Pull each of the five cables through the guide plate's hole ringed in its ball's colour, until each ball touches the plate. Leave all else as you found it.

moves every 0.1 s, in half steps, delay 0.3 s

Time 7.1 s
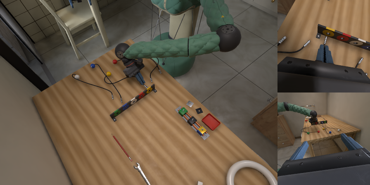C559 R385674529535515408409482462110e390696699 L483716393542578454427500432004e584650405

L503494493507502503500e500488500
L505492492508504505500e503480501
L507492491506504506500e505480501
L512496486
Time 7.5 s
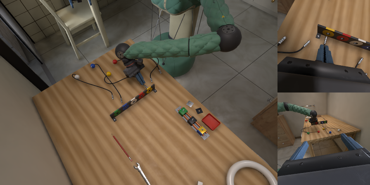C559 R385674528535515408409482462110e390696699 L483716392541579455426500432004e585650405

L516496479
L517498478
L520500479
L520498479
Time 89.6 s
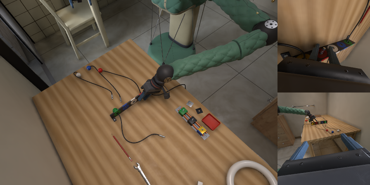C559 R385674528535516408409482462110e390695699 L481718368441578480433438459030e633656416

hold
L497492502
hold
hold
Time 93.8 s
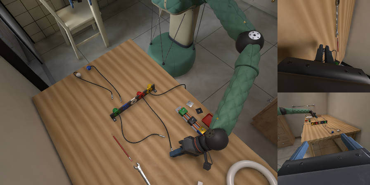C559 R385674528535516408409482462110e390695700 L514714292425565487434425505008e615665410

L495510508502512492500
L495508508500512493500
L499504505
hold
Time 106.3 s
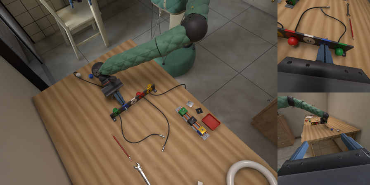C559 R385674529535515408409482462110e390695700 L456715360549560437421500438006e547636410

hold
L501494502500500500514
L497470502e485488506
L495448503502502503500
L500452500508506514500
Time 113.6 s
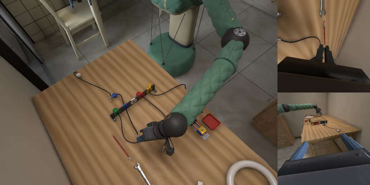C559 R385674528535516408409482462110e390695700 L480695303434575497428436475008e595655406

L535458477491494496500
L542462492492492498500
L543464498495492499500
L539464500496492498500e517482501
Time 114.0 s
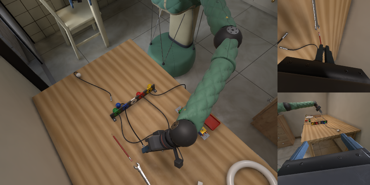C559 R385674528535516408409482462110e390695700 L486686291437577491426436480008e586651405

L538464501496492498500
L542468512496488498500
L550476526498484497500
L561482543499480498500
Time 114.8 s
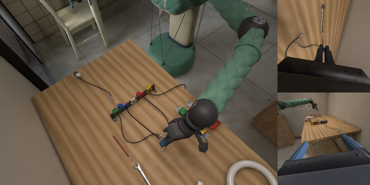C559 R385674528535516408409482462110e390695700 L506676296443578475428438470008e611645409

L567496570503474501500
L561508575505474501500
R499498503 L555520581510474501500
L552526583511474503500
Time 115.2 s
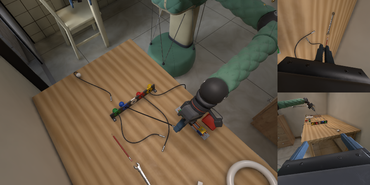C559 R386674528535516408409482462110e390696700 L520674310448577465436437456008e636647417

L550528584512474505500
L547528584512476505500
L545528583513476502500
R499498503 L536536581514476503500
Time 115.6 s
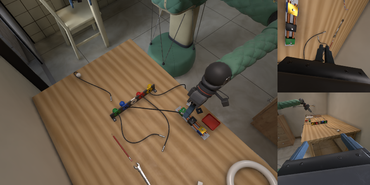C559 R386674528535516408409482462110e390696699 L532679326454579460447439441008e653650426

L527546577513478506500
L519556570512480509500
L513562569513480511500
Re499506494 L508564568513480511500e522512522
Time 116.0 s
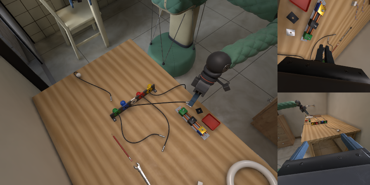C559 R385674528535516408409482462110e390696699 L540687343458581459460443428008e665654436

L506562564513482511500e518514519
L501556553511486510500
L499550538508490509500
L492546526504492511500
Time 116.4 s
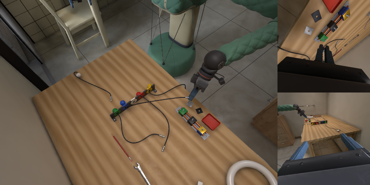C559 R385673528535516408409482462110e390696699 L542701357458581460476447418008e673656442

L490542518502494511500
L490540515502494511500
L492534514501494509500
L494518510501498506500
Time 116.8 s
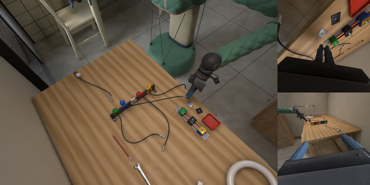C559 R385674528535516408409482462110e390696699 L542711363456580461485450415008e676657446

hold
L499498503
hold
L501496502500500500509
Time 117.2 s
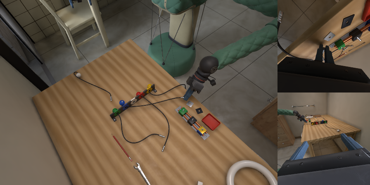C559 R385674528535516408409482462110e390696699 L540718365452578460491450414008e677657446

hold
hold
L499496503498500501509
hold
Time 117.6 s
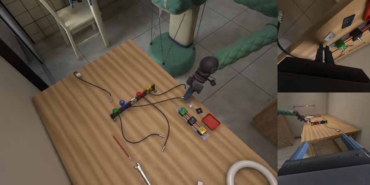C559 R385674528535516408409482462110e390696699 L540719365452578460491451414008e677657446

hold
hold
hold
hold
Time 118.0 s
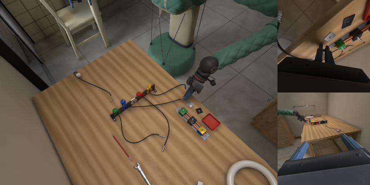C559 R385674528535516408409482462110e390696699 L540719365451578460492450414009e677657446

hold
hold
L501494502
hold
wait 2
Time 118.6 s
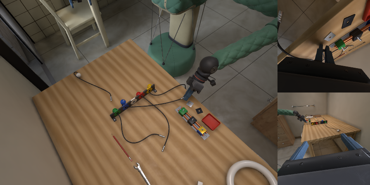C559 R385674528535516408409482462110e390696699 L540719365451578460492450414009e677657446

hold
L499496503500500500490
hold
hold
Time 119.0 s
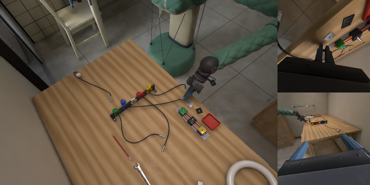C559 R385674528535516408409482462110e390696699 L540718365451578460492450414009e677657446

hold
hold
L505494504496498498500
L509490507493498497500
L511490507492498498500
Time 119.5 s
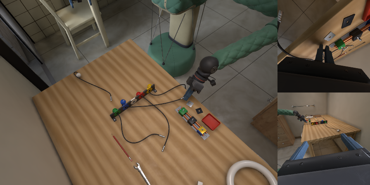C559 R385674528535516408409482462110e390696699 L539718365451578460492450414008e677657446

L511490507490498499500
L510490508490498499500
L510490508492498498500
L509490507492498498500
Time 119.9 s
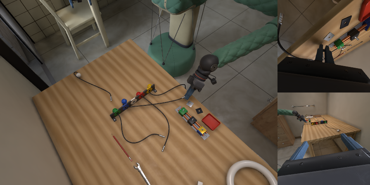C559 R385674528535516408409482462110e390696699 L541717366453576456492446416008e678657447

L509490507492498498500
L510490508492498498500
L511490507492498498500
L510490508492498498500
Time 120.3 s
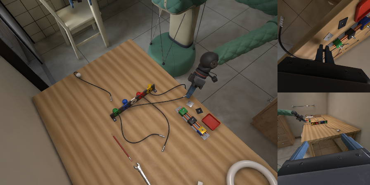C559 R385674528535516408409482462110e390696699 L543716367455574450492441420008e680657449

L510490508492498498500
L511492507490496499500
L513492506490496499500
L511490507492498498500e503510505
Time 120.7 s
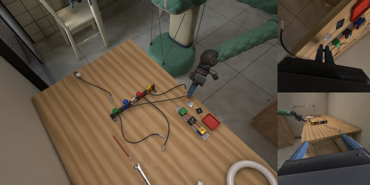C559 R385674528535516408409482462110e390696699 L545715368456572446493437423008e682658452

L511490507493498497500e502510503
L510492506e500504500
L509496504497498499500
hold
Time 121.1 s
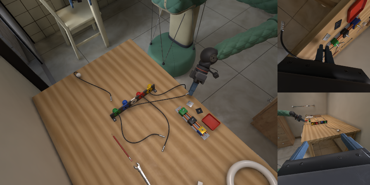C559 R385674528535516408409482462110e390696699 L546714369458568441493432427008e684659454

L505496501
L500502500
L492508498
L489510497
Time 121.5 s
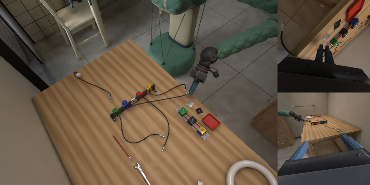C559 R385674528535516408409482462110e390696699 L547714370458567439494431428008e684659455

L486510497
L486510497
L485510498
R501498502 L490504499
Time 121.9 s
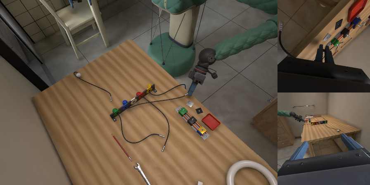C559 R386674528535516408409482462110e390696699 L545716369459567439494431428008e683659453

R501498502
hold
hold
L499496503500500500522
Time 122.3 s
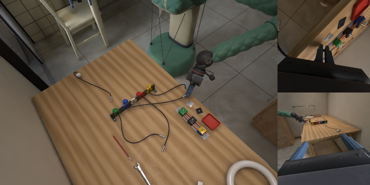C559 R386674528535516408409482462110e390696699 L543718368459567439494431428008e680658450

hold
R499498503
hold
hold
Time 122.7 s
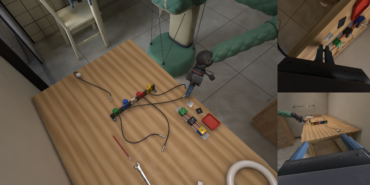C559 R386674528535516408409482462110e390696699 L542718368459567439494431428008e680658449

hold
hold
hold
L507486512
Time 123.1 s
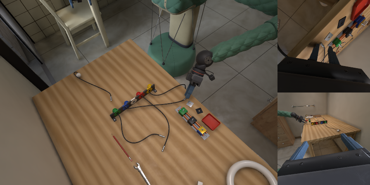C559 R385674528535516408409482462110e390696699 L542718368459567439494431428029e680658449

L516464528
L512438532498502492496
L492420526495508480500
L459426517493512472500
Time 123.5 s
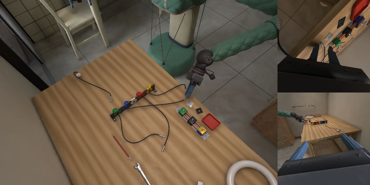C559 R385674528535516408409482462110e390696699 L543716370459567439494431428030e681658450

L426454512492514467500
L402478512491516466500
R499498503 L396490513490516467500
L393490515489514465500
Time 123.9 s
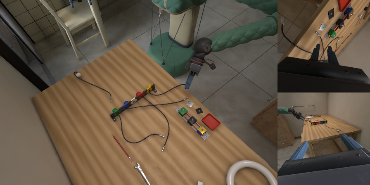C559 R385674529535516408409482462110e390696699 L539702374465571438479430432026e680657449

L394492514490514467500
R502496503 L394492514491514466500e363478418
L394494514491514466500e356474425
L396492513490514467500e357474436
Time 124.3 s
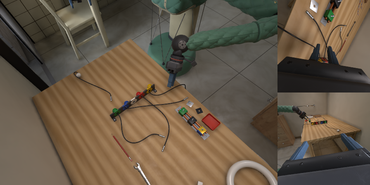C559 R385674528535516408409482462110e390696699 L520701376475574437458433439026e658653430

L396494513490514467500e358476445
L393492515490516467500e349476453
L393494515491516466500e349476462
R502496503 L394494514490514467500e350476470
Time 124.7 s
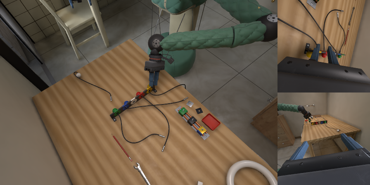C559 R385674528535516408409482462110e390696699 L498700378487574434436443449026e631649415

L398494512491514468500e353482480
L394494514491514468500e351480488
L393494515490514467500e349478497
L394494514490514467500e350480505
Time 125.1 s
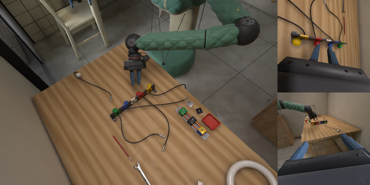C559 R385674528535516408409482462110e390696699 L475700381497571430418458460026e601643407

L396494513492514467500e357482513
L405508512492514470500
L424530510492514470500
L450548506493512476500
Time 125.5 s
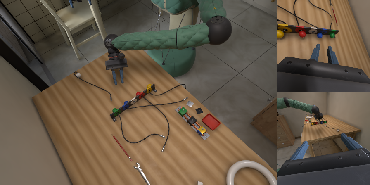C559 R385674529535515408409482462110e390695699 L452699383507566425407477472026e571638406

L479550501496508486500
R504496500 L497538499498504492500
L503520501
hold
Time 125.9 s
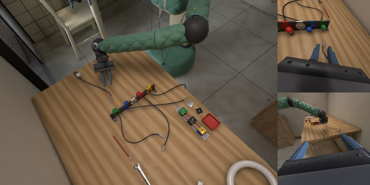C559 R385674529535515408409482462110e390695699 L434706386513559420402498482026e549638410

hold
L503496501
hold
hold
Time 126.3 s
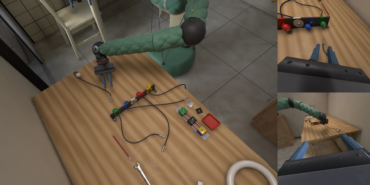C559 R385674529535515408409482462110e390695700 L434710386514558420401500483026e546640410

L506498499
L508498498
hold
hold
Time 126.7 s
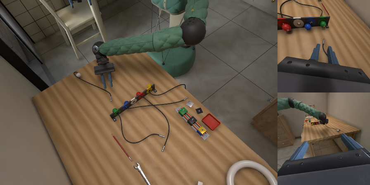C559 R385674529535515408409482462110e390695700 L434710386514558420401500483026e546640410

hold
L502514487500502500500
L505530476498504501500
L506536475e491518501
L505528485501502502500
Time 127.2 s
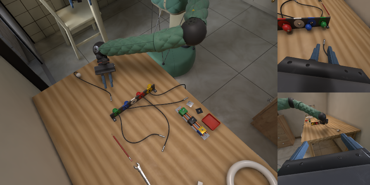C559 R385674529535515408409482462110e390695699 L435710385514558420401500483026e547640410

L503522493
L502520496
L502510499
L502502499
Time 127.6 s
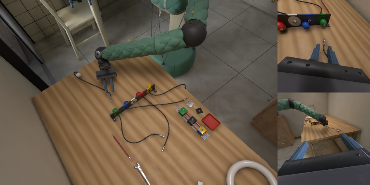C559 R385674529535515408409482462110e390695700 L435717381512558419401500485026e547643409

hold
L503498501500500500474
hold
hold
hold
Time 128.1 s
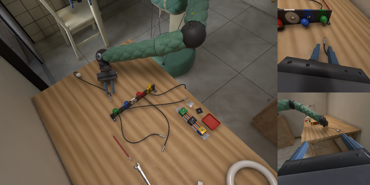C559 R385674529535515408409482462110e390695700 L435720380512558420401500485026e547644409

hold
hold
hold
hold
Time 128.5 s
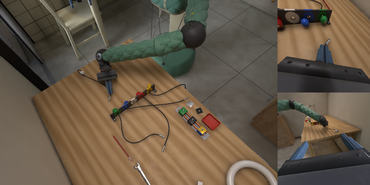C559 R385674529535515408409482462110e390695700 L435720381512558420401500485004e547644409

L500496500
hold
hold
hold
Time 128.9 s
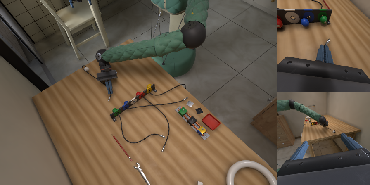C559 R385674529535515408409482462110e390695700 L435720381512558420401500485004e547644409

L512474500500490500500
L522454498500480500500
L531454498500470500500
L537470499500464500500
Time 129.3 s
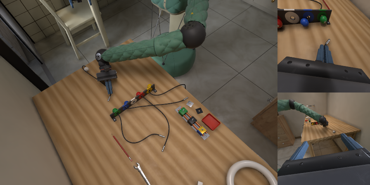C559 R385674529535515408409482462110e390695700 L435720381512558420401500485004e547644409

L537484499500460500500e470498508
L539494500500460500500e465482511
L539496500499460498500e463480513
L539496500500460500500e462478514
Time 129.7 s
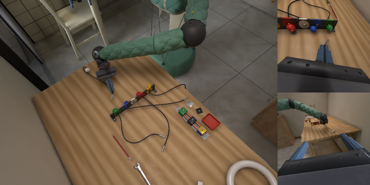C559 R385674529535515408409482462110e390695700 L440712380527558423406499466004e546643410

L537496499500460500500e461470516
L538496498500462500500e466478513
L538496501502462499500e469488511
L537498499502462499500e476494510
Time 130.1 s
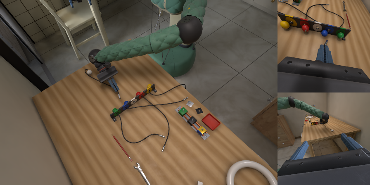C559 R385674529535515408409482462110e390695700 L448712380548558434419500441004e541637411

L532502495500468500500e478508506
L527506491500474500500e488516503
L524512486500480500500
L520514483500486500500
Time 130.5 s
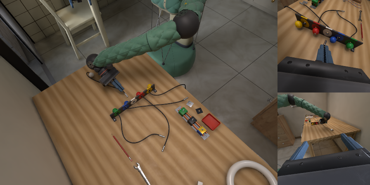C559 R385674529535515408409482462110e390695700 L455712380564558450439500421004e538632413

L513510487500492500500
hold
hold
hold
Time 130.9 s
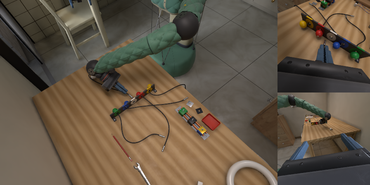C559 R385674529535515408409482462110e390695700 L460715377571558461452500412004e538634413

hold
L502498499496504498500
L502496499491508493500
L502494499489508493500
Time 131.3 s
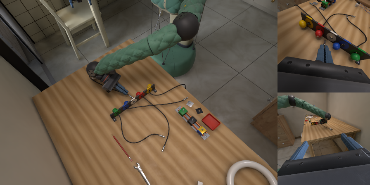C559 R385674529535515408409482462110e390695700 L460715377572558462453500412004e538635413

L502494499489508493500
L502494499489510493500
L501496497489510493500
L501494497489510493500
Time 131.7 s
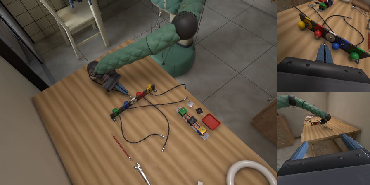C559 R385674529535515408409482462110e390695700 L460715376572554456449498414004e537634413

L502496499489508493500
L503496498489508493500
L502496496490510492500
L502496496491510493500
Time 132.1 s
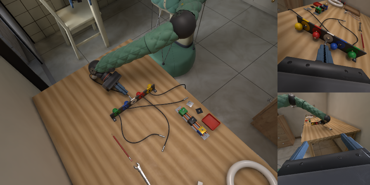C559 R385674529535515408409482462110e390695700 L460714376571546447443494418004e535633414

L502496499491508493500
L502496499493504497500
hold
hold
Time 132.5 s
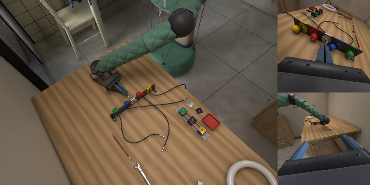C559 R385674529535515408409482462110e390695700 L460714375570538439437491423004e533631415

hold
L509502504
L514508508
L517512509
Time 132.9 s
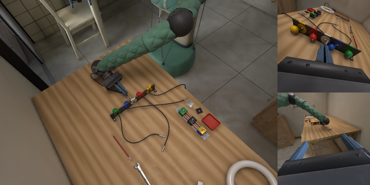C559 R385674529535515408409482462110e390695700 L460713375569535437436490424004e533631415

L516510507
L512506505
hold
hold
